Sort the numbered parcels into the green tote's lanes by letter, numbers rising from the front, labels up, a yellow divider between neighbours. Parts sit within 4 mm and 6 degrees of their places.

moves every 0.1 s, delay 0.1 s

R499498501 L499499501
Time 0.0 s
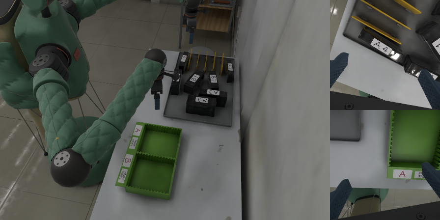C549 R498718457500600500508500400110e433681350 L543717577500600500508500400110e473677682

B500500496
B500499487
B501498474
B501496460
B501495448
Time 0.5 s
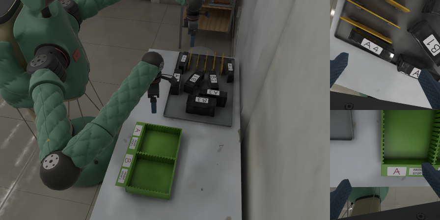C549 R494718449500600500503500400110e426681347 L545718568500600500503500400110e478677677

B501495437
B501495430
B502494424
B502493422
B502493420
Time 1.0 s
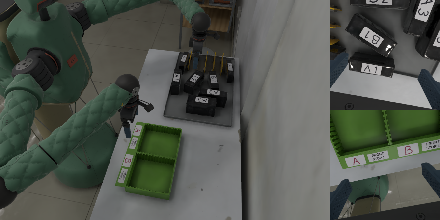C549 R471718416500600500479500402110e383681334 L548717519500600500479500402110e508677643

R499499501 B501493423
B501494428
B501494437
B501495447
B501496458
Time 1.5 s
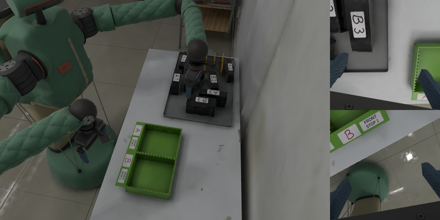C549 R438718388500600500455500411110e331681331 L539717468500600500455500411110e532677598

B501498471
B500499486
hold
hold
hold
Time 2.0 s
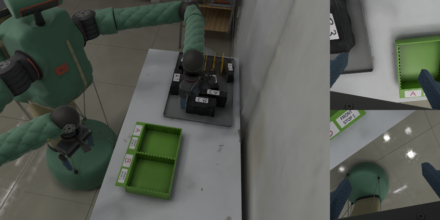C549 R428718382500600500449500414110e314681333 L534718455500600500449500414110e537677581

hold
hold
hold
hold
R499498501 L501500509500502500500
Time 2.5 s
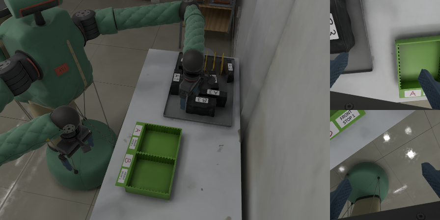C549 R428718382500600500449500414110e314681333 L534718455500600500449500414110e537677580

R497498499500501500500 L502502517500504500492
R495498498 L505504528500507500500
R494499497500502500500 L507505538500510500491
R493499497500502500500 L509507549500513500500
R493498496500502500500 L510508554499515500493e490508549
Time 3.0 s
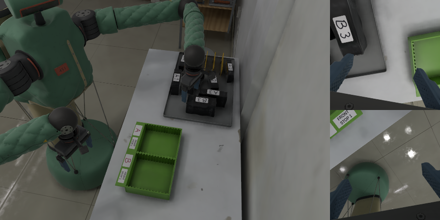C549 R427718381500600500447500415110e312681333 L537720468500600501439500420095e536680591

R491498494499503500500 L510509557500516500500
R489498492499504500500 L511509558500516500492
R487498490500504500500 L511510558500516500500
R487499489500504500500 L511510558500515500493
R486499489500504500500 L510510557501515500500e480507545
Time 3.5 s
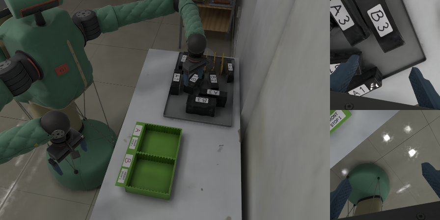C549 R421718376500600500442500418110e305684335 L543725496500600499420500441073e529684619

R485499488500505500500 L511509558501516500493e477506547
R483499487500505500500 L511510559500516500500e474507547
R483499487500505500500 L511510557500515500492e474509543
R483498487500505500500 L511509557500515500500e473506539
R484498487499505500500 L510509556500516500493
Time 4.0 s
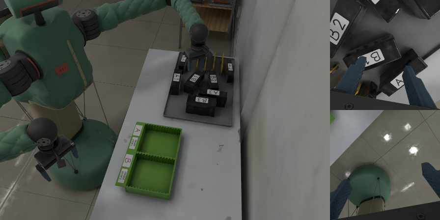C549 R413718370500600501436501423110e294686338 L549731525500600500406500465058e516688645

R483500487499505501500 L510510558500516500500
R483498487500505501500 L510509558501516500493
R485499488500505500500 L511509557501515500500
R486499488500505500500 L511510557501516500491
R487499490500504500500 L511511557500517500500
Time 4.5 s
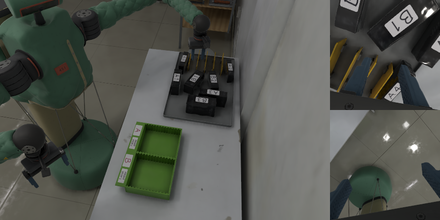C549 R405718363500600500429500430110e284689342 L554736554500600500400500492035e499691665

R488499491500504500500 L510513555500517500494
R490499492 L509517550500515500500
R492499494500502500500 L507519541500513500500
R493499494500502500500 L505522531501508500500
R493499495500502500500 L503522520
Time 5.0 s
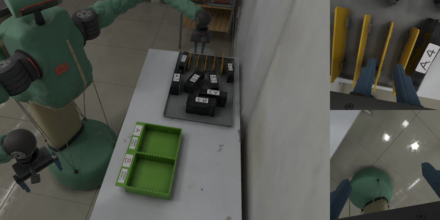C549 R400718359500600500425500433110e279690345 L559745579499600499402500519029e483692679

R495499496 L501517510
R496499498500501500500 L500509504
L500503501
L499500500
hold
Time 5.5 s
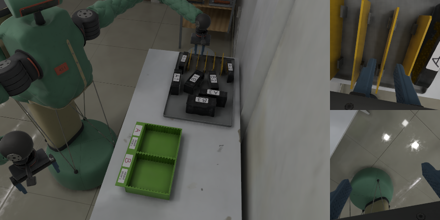C549 R399718357500600500424500435110e276691346 L560752583500600500402500519029e480693681

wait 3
R498498500 L499498500
L499497499
R498498500
hold
hold
L498505500
L498511500499500500500
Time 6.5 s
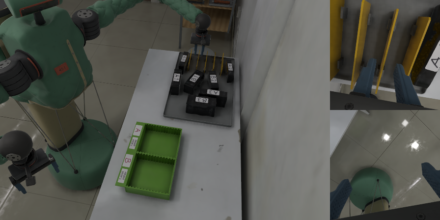C549 R398717357500600500424500435110e276691346 L560751583500600500402500519029e481693681

L498516500
L499518500
L499516500
L499513500
L499506500
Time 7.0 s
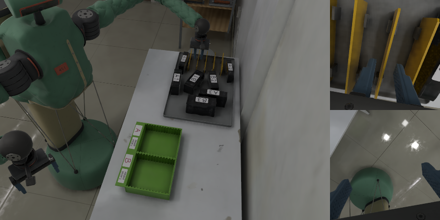C549 R398717357500600500424500435110e276691346 L560759583499600500402500519029e481693681

L499502500500501499500
hold
L499498500500500500471
hold
hold
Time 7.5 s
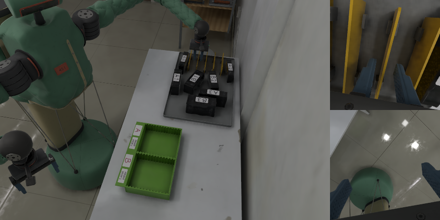C549 R398717357500600500424500435110e276691346 L560762583500600500402500520029e481694681

hold
hold
hold
L499495501
L499489501
L499478500
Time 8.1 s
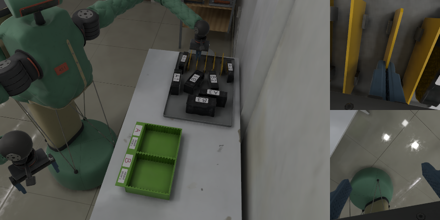C549 R399718357500600500424500435110e276691346 L560761583500600500402500520002e481694681

L499466500
L499456499
L498449496
L493453485
L485463470
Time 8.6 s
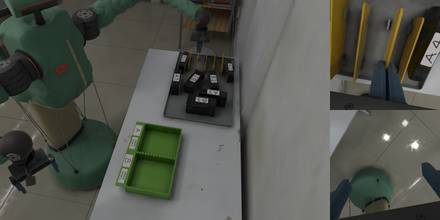C549 R398717357500600500424500435110e276691346 L559744582500600499402500520002e480692681

L479476456e525496481
Re503499498 L477486449e529495478
L476494449
L475497447
L475497446
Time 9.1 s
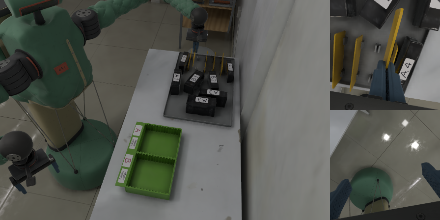C549 R399718357500600500424500435110e276691346 L550733561500600500402500520002e491691672

L475499448
L475499448e533497465
L475499448e534496461
L477498449e533497460
L476499449e533499456
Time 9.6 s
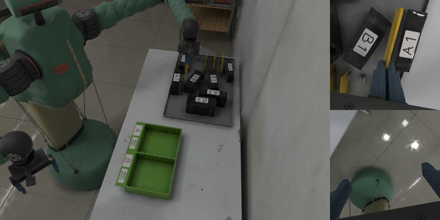C549 R399718357500600500424500435110e276691346 L538732534500600500402500520002e507689656

L476499448e532497455
L476499449
L476498449
L476498450
L476499449
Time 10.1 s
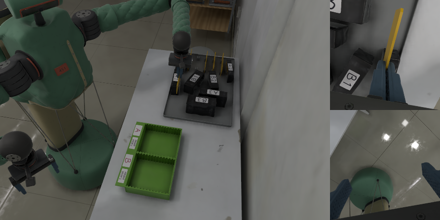C549 R398718357500600501424500435110e276692346 L525732507500600500402500520002e523688633

L477499450e523497444
L476499449e521495442
L477498450
L476499450
L477499450
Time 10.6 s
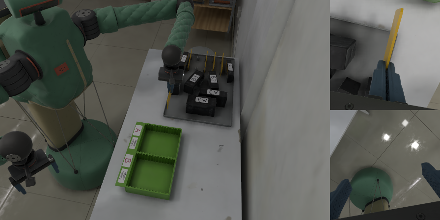C549 R398718357500600501424500435110e276691346 L513732480500600500402500520002e534686604

L477499450e510499440
L476499449e507497437
L476501449e505500439
L477504450e502504440
L478510453e499505442
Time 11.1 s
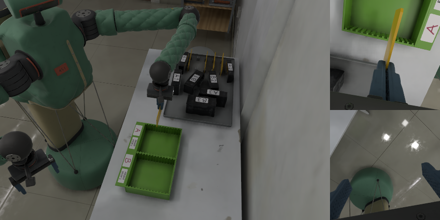C549 R398718357500600501424500435110e276691346 L501733453500600500402500520002e539685574

L479518457
L484522467
L490524480
L495521491
L498514498
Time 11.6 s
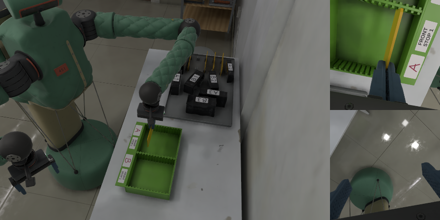C549 R398718357500600501424500435110e276691346 L492742434500600500402500520002e538690552

L500506501
hold
L499499501
hold
hold
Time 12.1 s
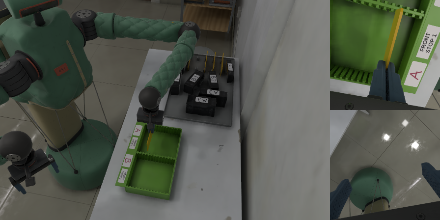C549 R398718357500600500424500435110e276691346 L492747433500600500402500520002e538692551

hold
hold
L500498503
hold
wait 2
L499503500
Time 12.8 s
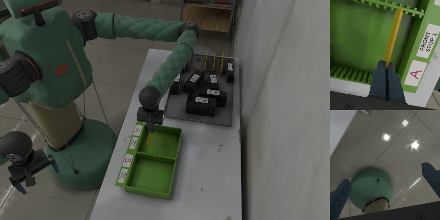C549 R398718357500600501424500435110e276691346 L492746433500600500402500520002e538692551

L499507500
L499509500
L500508501
L500510501
L500513501
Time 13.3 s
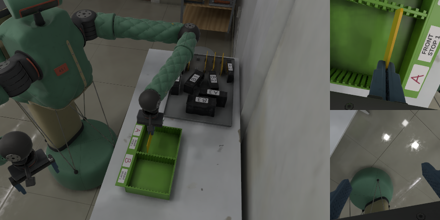C549 R398718357500600501424500435110e276691346 L492751433500600500402500520002e538694551

L499518501e499508495
L499521502e499510496
L500517502
L500512502
hold
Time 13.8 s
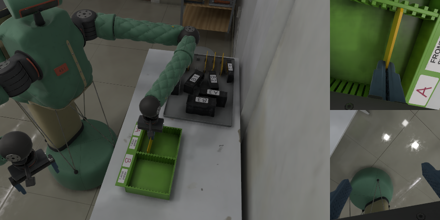C549 R398718357500600501424500435110e276691346 L492760433500600500402500520002e537698551

hold
L500499501
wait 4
L499500501
hold
hold
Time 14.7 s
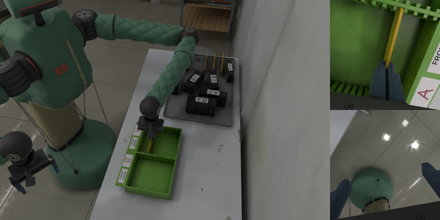C549 R398718357500600501424500435110e276691346 L492761433500600500402500520002e537699551

L500500501500501500513
hold
L499500501500500500500
L499499501
L499494501
L500488501
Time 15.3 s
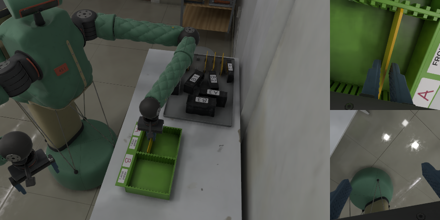C549 R398718357500600501424500435110e276691346 L492761433500600500402500520015e537699551

L501478503
L503469507
L508464517
L516467531e504485530
L522476543500500500503e503489544
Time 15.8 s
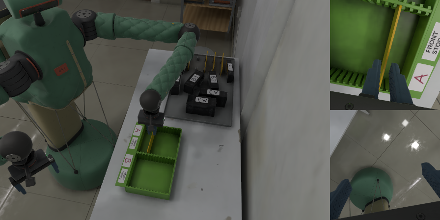C549 R398718357500600501424500435110e276691346 L493750435500600500402500520015e538694554

L525486549e501492549
L526494550
L527497551
L526498550
R499499501 L527499551
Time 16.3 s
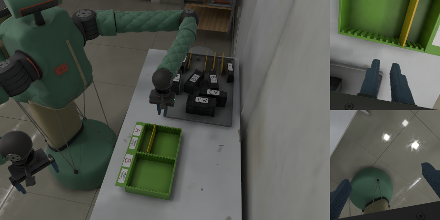C549 R398718357500600500424500435110e276691346 L506743459500600499402500520018e538690582

L527499552e490501554
L527499551501500500503e488499553
L526499551e486500550
L526500551e484504549
L527498550e482501549
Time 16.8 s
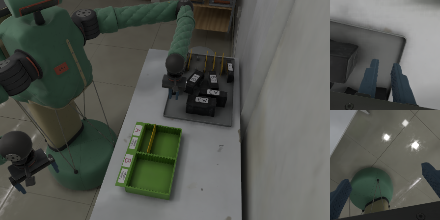C549 R398718357500600501424500435110e276691347 L520744485500600500402500521021e532691611

L528499551e480500548
L527499552
L527499552
L526498550500500500503
L526499550
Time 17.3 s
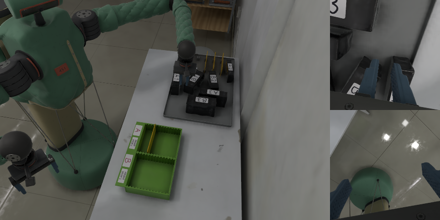C549 R398718357500600501424500435110e276692346 L534743511500600500402500521021e521691636

L527499551e476500535
L527499552e475498534
L527499551e475497531
L527500552
L527499551500499499503
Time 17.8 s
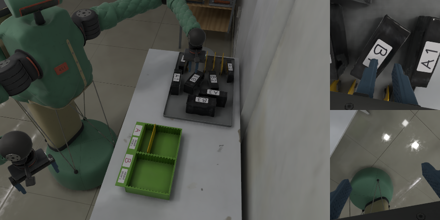C549 R398718357500600500424500435110e276691347 L548743536500600500402500521024e508691656

L526498550
L527499552500500500504
L526501551
L526504550
L525506547
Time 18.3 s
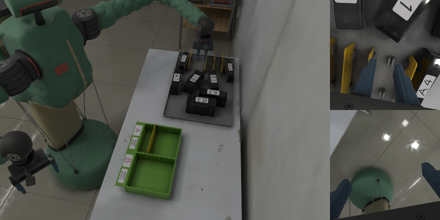C549 R398718357500600500424500435110e276691346 L562744562499600499402500520028e495692669

L521510539
L514514529
L508513516
L503510507
L500505502
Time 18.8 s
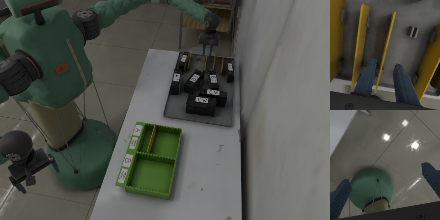C549 R398718357500600500424500435110e276691346 L572750580499600499402500520028e488693675

hold
L499499500
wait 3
L499498500
L499497499
hold
L499498499
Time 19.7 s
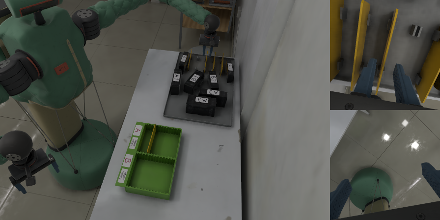C549 R398718357500600500424500435110e276691346 L572752580500600499402500520028e488693675

hold
hold
L499504500
L498510500
L498516501
L498518501
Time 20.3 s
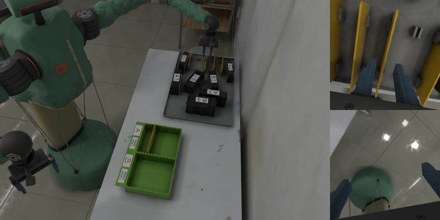C549 R398718357500600500424500435110e276691346 L572754580500600499402500520028e489694675

L499517501
L499512500
L499506500
hold
L499499500
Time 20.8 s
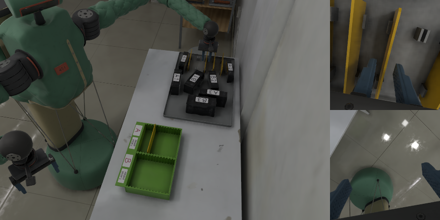C549 R398718357500600500424500435110e276691346 L572761580500600499402500520028e489695675

L499499500500500499472
hold
hold
hold
hold
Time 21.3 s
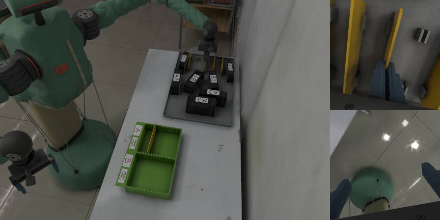C549 R398718357500600500424500435110e276691346 L572762580500600499402501520002e489695675

hold
L499497500
L499492500
L499484500
L499472500
L499461500
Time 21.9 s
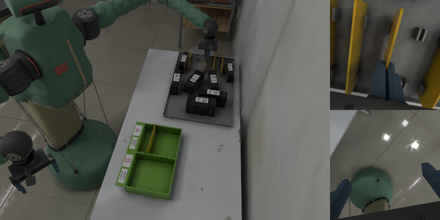C549 R398718357500600500424500435110e276691346 L572758580500600500402501520002e488694675

L499451499
Re503500498 L497446496e507491495
L490457481
L483466464
L477480453
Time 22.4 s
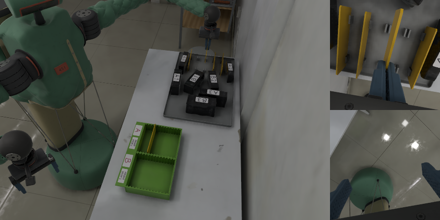C549 R398717357500600500424500435110e276691346 L569735575501600499402501520002e489691674

L475490449
L475495448
L475497449
L475499449e528495469
L475500448
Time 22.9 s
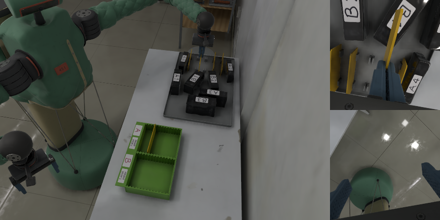C549 R398718357500600500424500435110e276691346 L557732549501600500402501520002e501690664

L475498449
L475499450
L475499449
L475499448
L475498449e528497455
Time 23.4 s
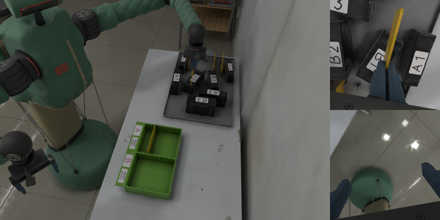C549 R398718357500600500424500435110e276692346 L545732522501600500402501520002e514689647

L475498449e527496453
L475498450e525497453
L475499450e524498449
L476499450e522498448
Re505498498 L476498450e520497446
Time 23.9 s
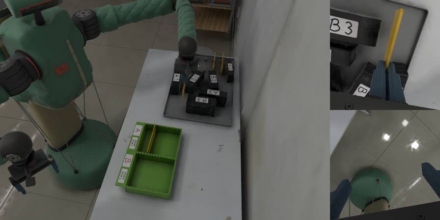C549 R398718357500600501424500435110e276692347 L532732496501600500402501520002e527687624

L476500450e518498445
Re504495498 L476498450
L475500450e514500441
L475496450
L475501450
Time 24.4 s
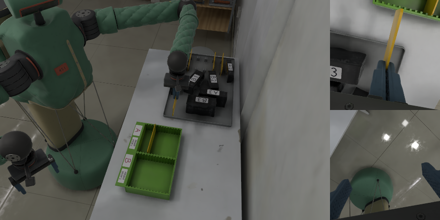C549 R398718357500600500424500435110e276691346 L519732469501600500402501520002e536684597

L476499449
L476501450e504501440
L476503451e501499440
L477507453e499503443
L479512458e497508448
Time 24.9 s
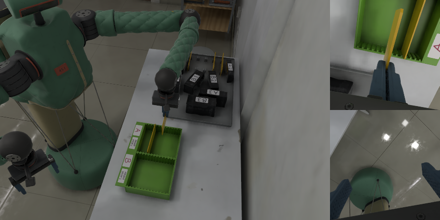C549 R398718357500600501424500435110e276691346 L507733443501600500402501520002e539684567

Re504498498 L484517469e497511461
L490519482
L496513493
L498510499
L500503500500500500500
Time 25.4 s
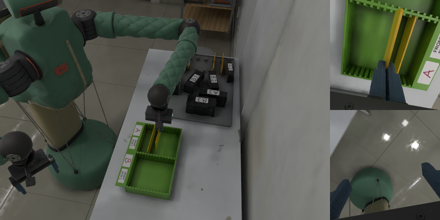C549 R398718357500600500424500435110e276691346 L501742431500600500402501520002e538688552

L499500501
hold
hold
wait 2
L500498502
L500498503
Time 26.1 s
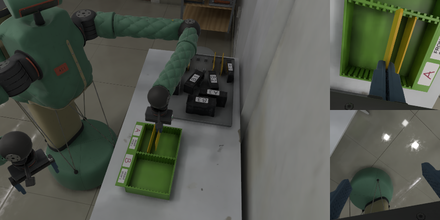C549 R398718357500600501424500435110e276691346 L501742430500600500402500520002e538689551

hold
L500499502
hold
hold
L499503501
L499509501
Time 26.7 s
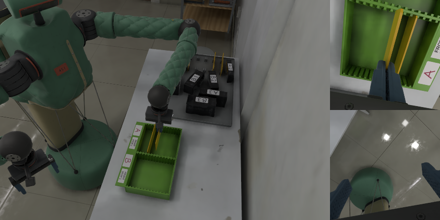C549 R398718357500600501424500435110e276691346 L501742431500600500402500520002e538689552

L499513501
L500514502
L500512502
L500510501
L499510501
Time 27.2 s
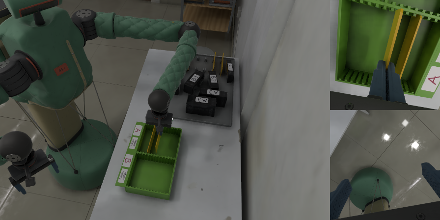C549 R398718357500600501424500435110e276691346 L501749431500600500402500520002e538693552

L499513501
L499519502e499510495
L500521502e499510495
L500518502
L500512502
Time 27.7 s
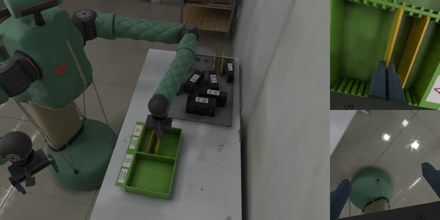C549 R398718357500600501424500435110e276691346 L501757431500600500402500520002e538697552

L500505502
hold
hold
L500499502500500500513
hold
